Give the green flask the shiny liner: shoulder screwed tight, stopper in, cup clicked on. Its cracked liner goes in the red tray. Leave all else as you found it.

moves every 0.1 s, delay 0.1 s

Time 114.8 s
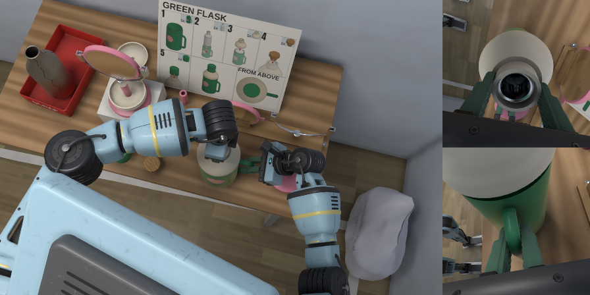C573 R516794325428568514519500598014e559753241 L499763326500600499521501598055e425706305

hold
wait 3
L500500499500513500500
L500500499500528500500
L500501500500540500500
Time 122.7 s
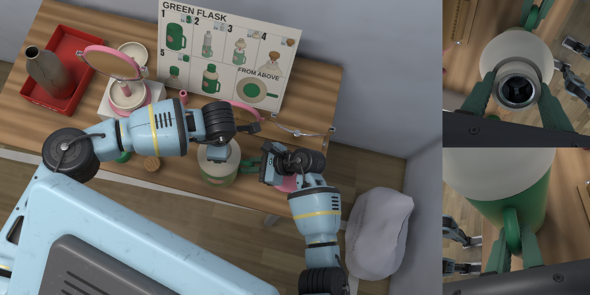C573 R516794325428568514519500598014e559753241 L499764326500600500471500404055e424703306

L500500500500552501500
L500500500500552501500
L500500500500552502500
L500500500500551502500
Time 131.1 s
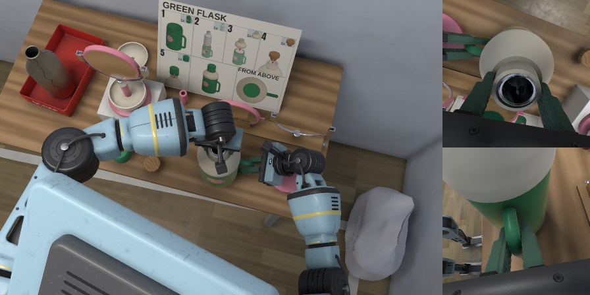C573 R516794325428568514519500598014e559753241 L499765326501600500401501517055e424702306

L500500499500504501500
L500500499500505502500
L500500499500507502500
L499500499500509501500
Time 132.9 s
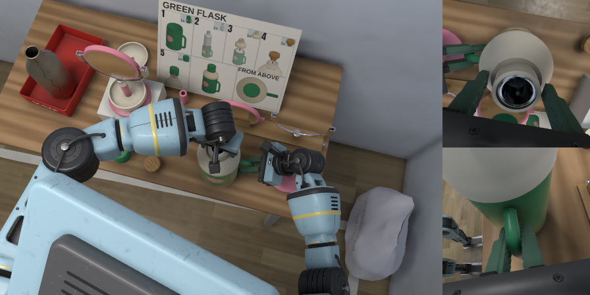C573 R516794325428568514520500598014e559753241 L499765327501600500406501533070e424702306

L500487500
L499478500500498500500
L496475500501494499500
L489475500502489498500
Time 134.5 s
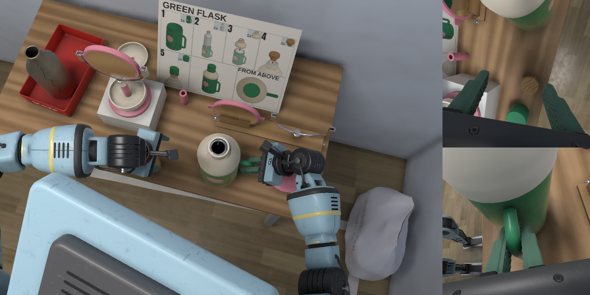C573 R516794325428568514520500598014e559753241 L458771325527592527489531406070e364715301

L474540499493458478500
L473541499493461478500e469528470
L474540498493467481500
L478535498494475484500
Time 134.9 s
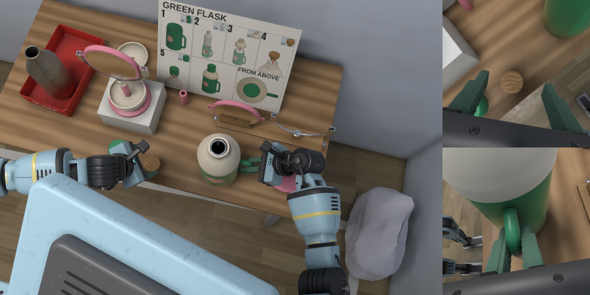C573 R516794325428568514520500598014e559753241 L448786325535586536547517413070e353725291

L484525499496484489500
L490516499498491494500
hold
L499502499
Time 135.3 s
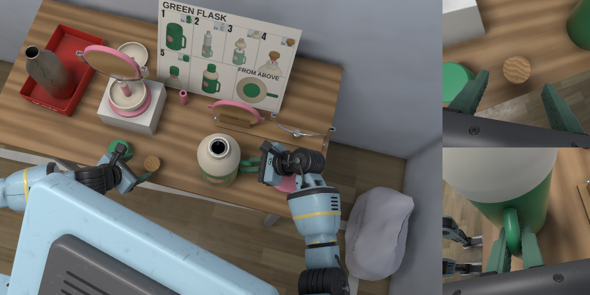C573 R516794325428568514520500598014e559753241 L440798325540582540571501430070e347732282

hold
hold
L504507503
L508514506
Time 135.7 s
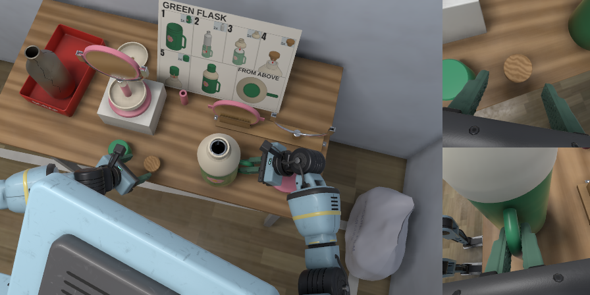C573 R516794325428568514520500598014e559753241 L440799325540582541571501429070e347732282

L510519508
L511520508
L510520508
L509518509e514507505
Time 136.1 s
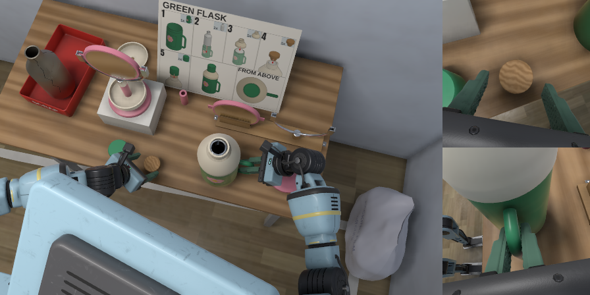C573 R516794325428568514520500598014e559753241 L445807328539583540571501429070e352736284

L507515508
L506511506
L503506502
hold
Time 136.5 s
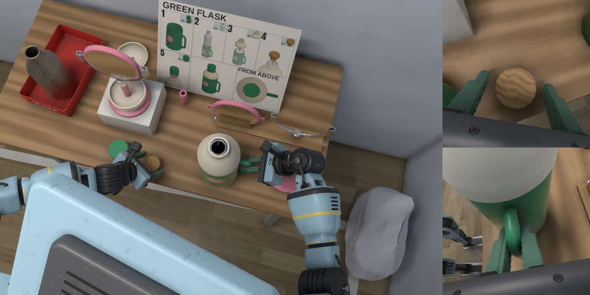C573 R516794325428568514520500598014e559753241 L448813331540582540571501429070e357739285

hold
L499500500500500500460
L500500500500500500460
L500500500500500500460
L500500500500500500460
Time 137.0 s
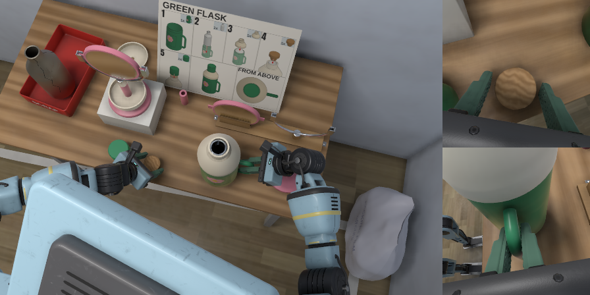C573 R516794325428568514520500598014e559753241 L448813331540582541571501429055e358740285

L500500500500500500490
L500500500500500500490
L500500500500500500490
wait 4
L500491500
L501479500
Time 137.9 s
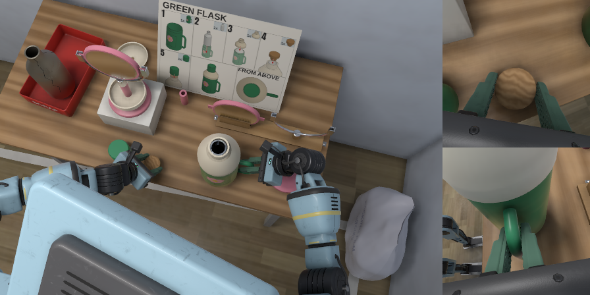C573 R516794325428568514520500598014e559753241 L448813331540582540571501429050e358740285

L503466501
L507458500e496482510
L512452499
L516451499
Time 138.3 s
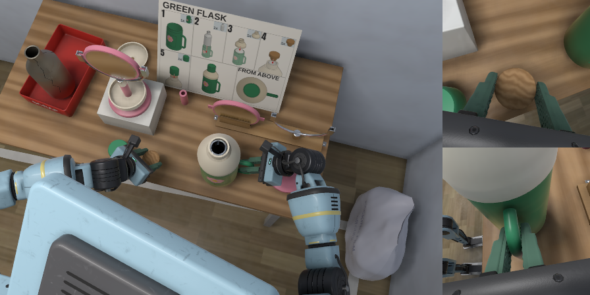C573 R516794325428568514520500598014e559753241 L450797331540582541571501429050e356734288

L519450499
L520451499e512483516
L520451499500499500500e515482517
L522451499e519483517
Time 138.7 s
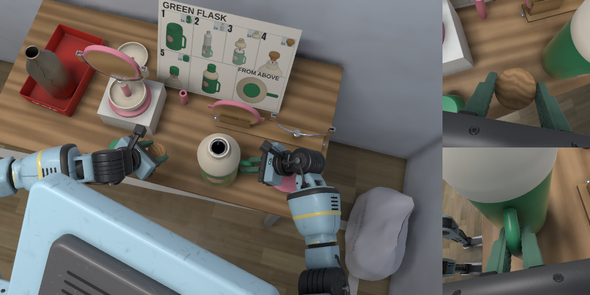C573 R516794325428568514520500598014e559753241 L459772330540582541571501429050e361725296

L524453499e522483517
L526454499
L530456499
L533459499
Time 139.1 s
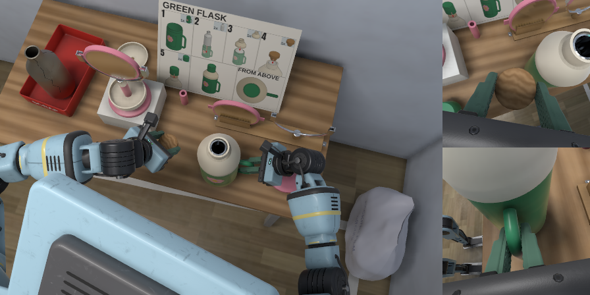C573 R516794325428568514520500598014e559753241 L468755330539582541571501429050e368720301

L538466498
L541476498
L543489498
L542500498e540496504
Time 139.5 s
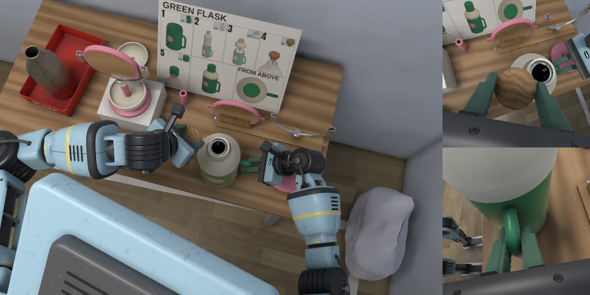C573 R516794325428568514520500598014e559753241 L485742329539583540571501429050e386714307

L534512498
L525518499
L513520500
L504516500
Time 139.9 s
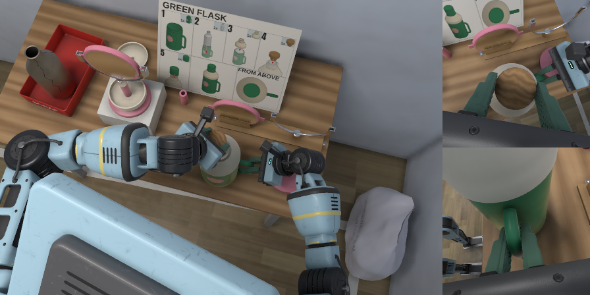C573 R516794325428568514520500598014e559753241 L499748328539583540571501429050e400715308

L501509499
L500503500
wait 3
L500501500
L501503500
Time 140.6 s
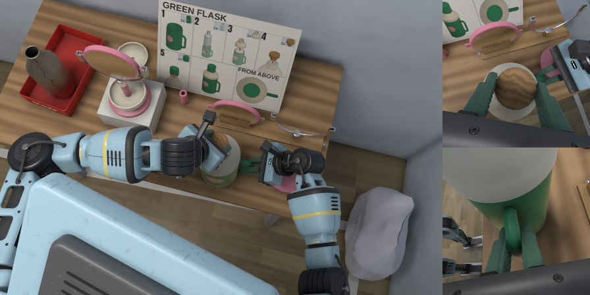C573 R516794325428568514520500598014e559753241 L499751328539583540571501429050e401717307

L501504500
L501504500
L500505500
L500505500
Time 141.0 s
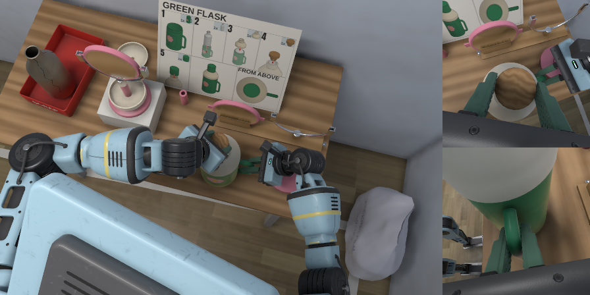C573 R516794325428568514520500598014e559753241 L499752328539583540571501429050e401718307

L500505500
L500505500
L500505500
L500505500
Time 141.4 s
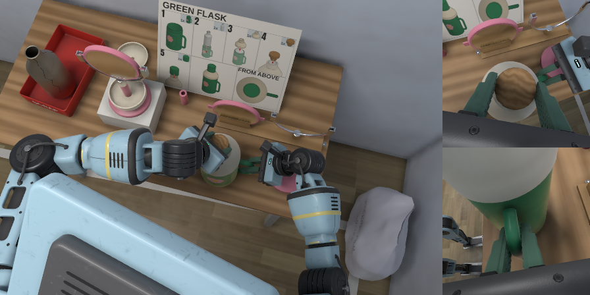C573 R516794325428568514520500598014e559753241 L499754328539583540571501429050e401719307

L500505500
L500505500
L500505500
L500504500
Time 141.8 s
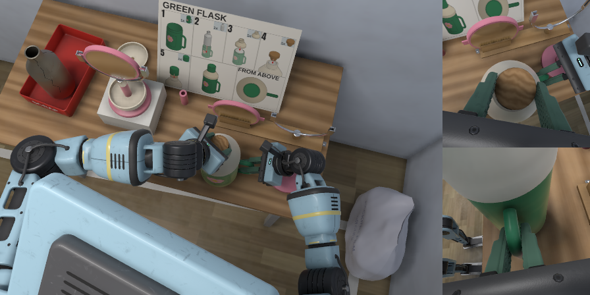C573 R516794325428568514520500598014e559753241 L499757328539583540571501429050e401720306

L500504500
L500505500
hold
L500500500
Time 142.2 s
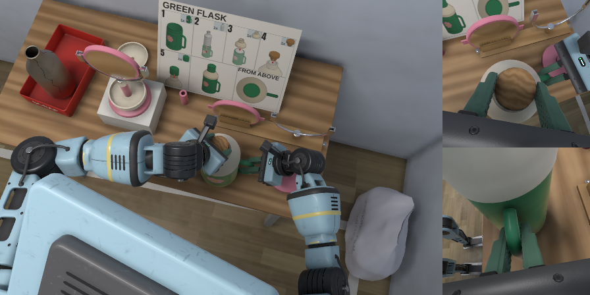C573 R516794325428568514520500598014e559753241 L499758328539582541571501430050e401721306

hold
hold
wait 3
L500500500500500500522
hold
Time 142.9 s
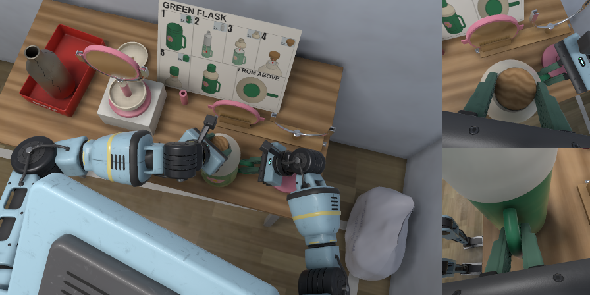C573 R516794325428568514520500598014e559753241 L499758328539583540571501430050e401721306

hold
hold
L499496499500500500516
L496488496
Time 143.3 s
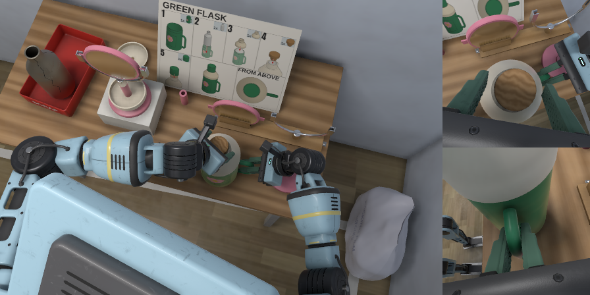C573 R516794325428568514520500598014e559753241 L499757328539583540571501429079e401721306

L493480494
L489477493500499500500
L482479494
L471483494500499500500
